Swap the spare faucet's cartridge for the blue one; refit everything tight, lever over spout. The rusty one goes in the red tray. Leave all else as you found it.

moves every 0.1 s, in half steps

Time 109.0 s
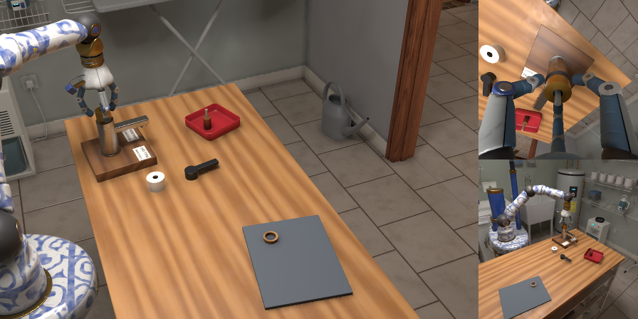C537 R397707591500600500445500583052t500466647i529517647m470517646e356643521

R500498500501384501500e507496498
R501498501501384501500
R500500500500384500500e497504503
R501498499501384501500
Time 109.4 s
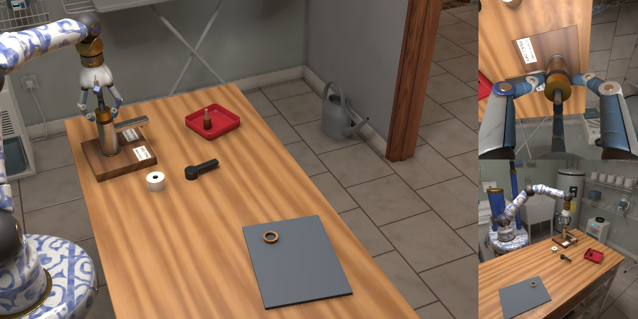C537 R397707591500600500401500515052t500466647i530517647m470517646e357642521

R497500500501384501500
R500498500501384501500
R500498500500410500500
R500498500500454500500
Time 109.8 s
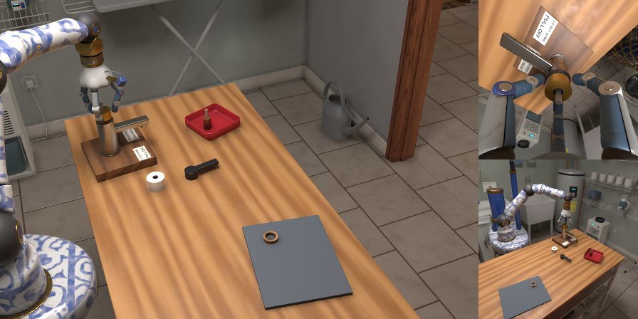C537 R397707591500600500419500442052t500466647i530517647m470517646e360641519

hold
hold
Rt500506500i495497500m504498501
hold
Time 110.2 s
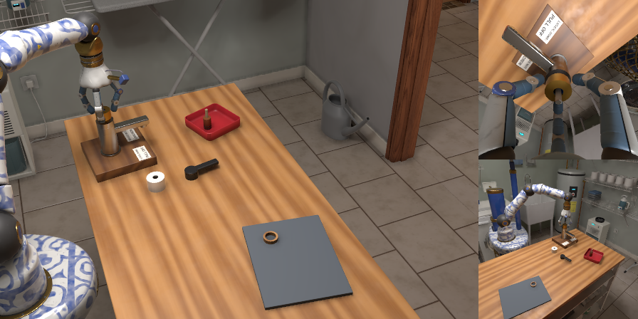C537 R397707591500600500422500437050t500467647i529517647m471517646e360640519

Rt500506500i495497500m504498500
Rt500506500i495497500m505497500
Rt500500499i495497500m505497500
Rt500500499i499499499m505497499
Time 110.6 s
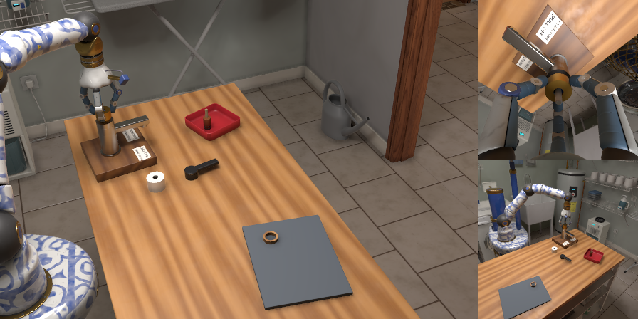C537 R397707591500600500422500438040t500471647i524514648m476514647e360640519

Rt500503499i497498499m502499499
Rt500511497i490494495m508495496
Rt500515495i483490493m514492494
Rt500515495m515492494
R500498500500524500500t500514495i484490493
R500498500500568500500m514492494
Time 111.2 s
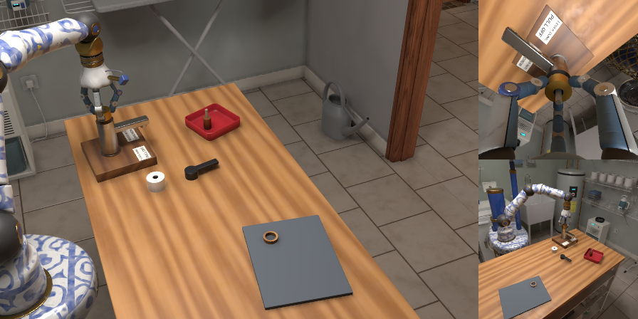C537 R397707591500600500418500442037t500474647i523513647m478513646e360641519

R499500499499602499500
R499500499499614499500i482490492m514490493
R499498499499616499500t500516494i480489491m516489492
R499498499499616499500t500517493i478488490m518488491
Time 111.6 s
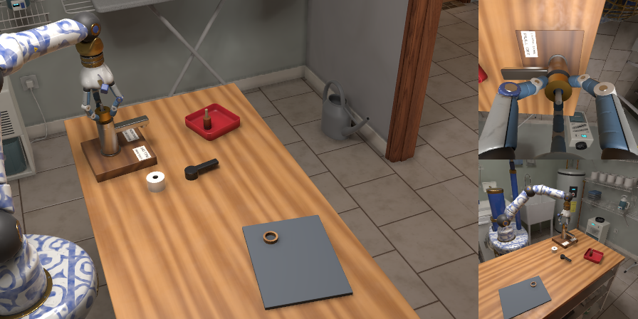C537 R397707591500600500401500515037t500473647i523513647m478513646e355644522

R500500500499616499500t500519492i478488489m519488490
R499500499500616497500
R499498499500616497500
R499498499499616499500
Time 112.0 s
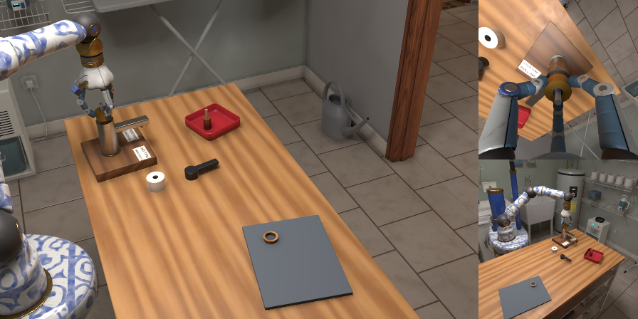C537 R397707591500600500445500583036t500473647i523513647m478512646e351648524

R500498500500616500500
R499500499500616500500
R497500500499616499500
R499498501499616499500
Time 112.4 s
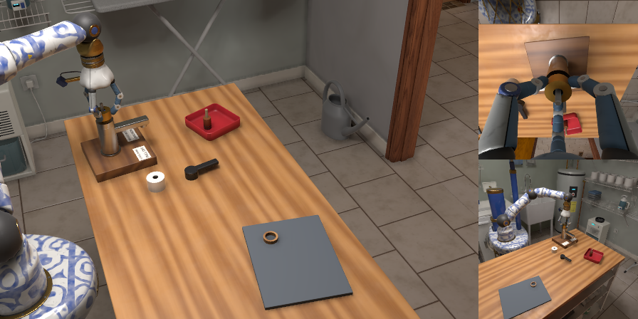C537 R397707591500600500525500597036t500474647i522513647m478513646e348652527

R499498501499616499500
R499500501499616499500
R499498501499616499500
R499498501500616497500
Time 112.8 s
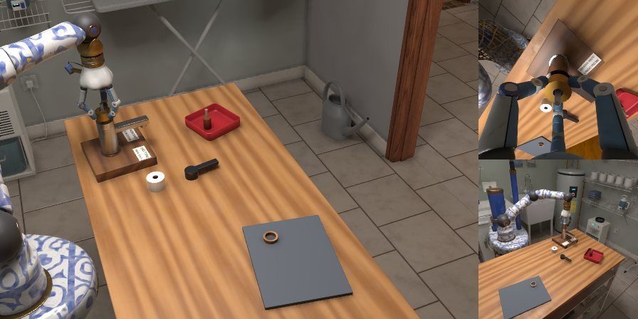C537 R397707591500600500588500547036t500474647i522513646m477513646e346657529

R499500501500616497500
R499500501500616500500
R499498501500616500500
R500498500499616499500
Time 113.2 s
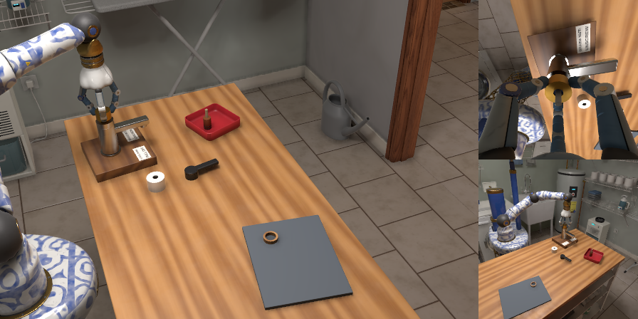C537 R397707591500600500594500466036t500474646i522514646m477513646e344661531

R500500500499616499500t500517493i480486489m521487489
R500500500500618500500e500504503
R500500500500618500500
R500500500499616499500e501502501
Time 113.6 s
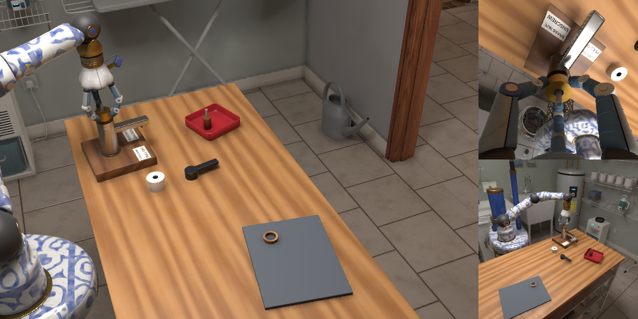C537 R397707590500600501538500408036t500474646i523513647m478514646e344663532

R501500501499616499500e503500500
R501498501499616499500
R500498500500592500500
R500500500500548500500
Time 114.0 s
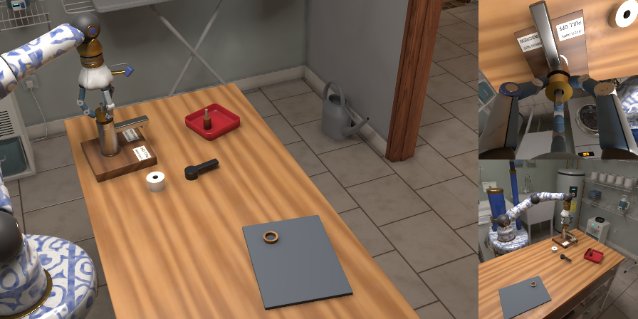C537 R397707591500600500463500407036t500475646i523513647m478514646e344664533

hold
Rt500515494i481489491m515488492
Rt500512496i484491494m512489494
Rt500506498i492495497m507495497
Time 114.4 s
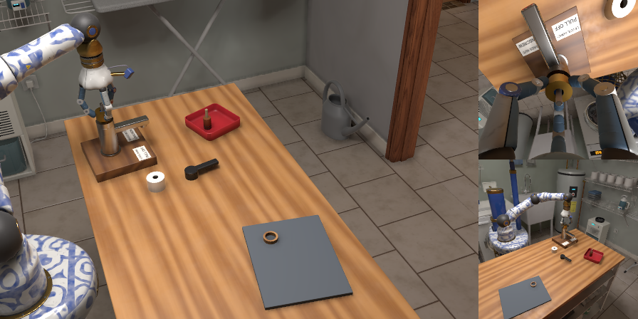C537 R397707591500600500457500410036t500474647i524513647m478514646e344664533

Rt500501500i500499500m501500500
Rt500499500i501500500m500501500
Rt500499500i501500500m499501500
Rt500498500i501501500m498501500
Rt500498499i502501499
Rt500494499i505503499m495502499
Ri504502500m495502500
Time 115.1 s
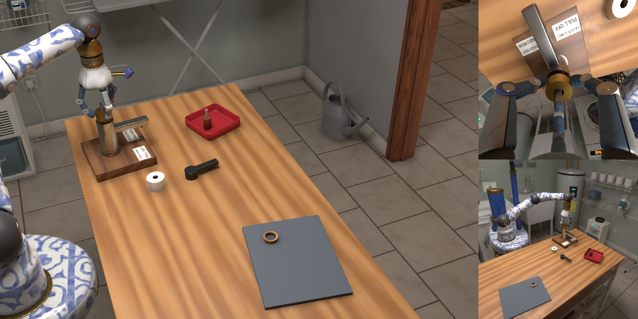C537 R397707591500600500457500410045t500470646i527515646m475516647e344664533

Ri502502500m496501500
R500498500
R500498500500476500500m499500500
R500498500500432500500
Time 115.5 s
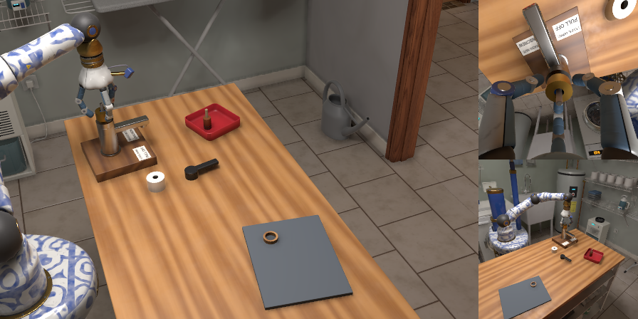C537 R397707591500600500463500407051t500466646i529517647m471517647e344664533

R500500500501398501500
R500500500501384501500
R501500499501384501500
R500498497500384500500
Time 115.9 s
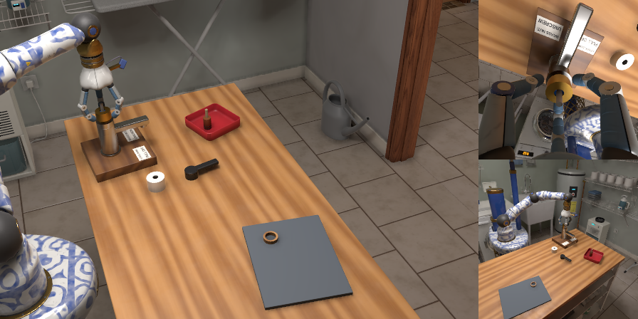C537 R397707591500600500538500408052t500466646i529517647m471517647e345660531

R500498500500384500500
R500500500501384501500
R500500500500384503500
R499498499501384501500
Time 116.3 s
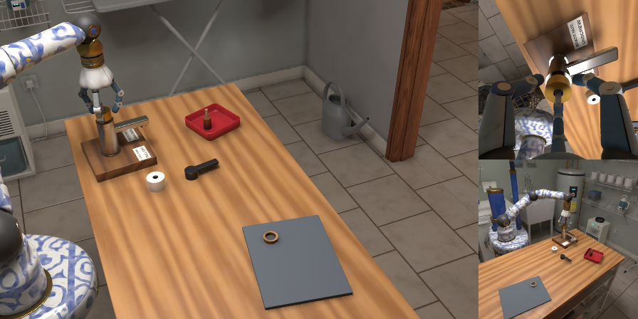C537 R397707591500600500594500466052t500466646i529517647m471517647e347655529

R500498500501384501500
R501498499501384501500
R501500499500384500500
R500500497500384500500
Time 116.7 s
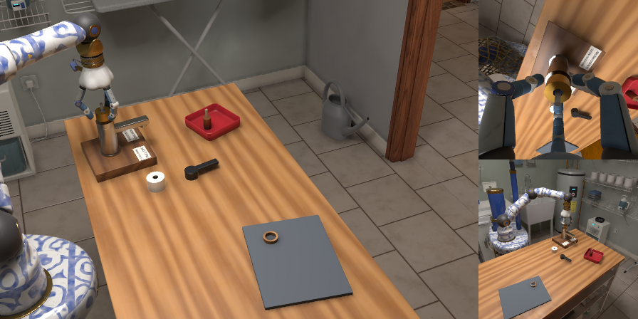C537 R397707591500600500588500547052t500466646i529517647m471517647e349651526

R499498499500384503500
R500498500500384503500
R500500500501384501500
R500500500501384501500
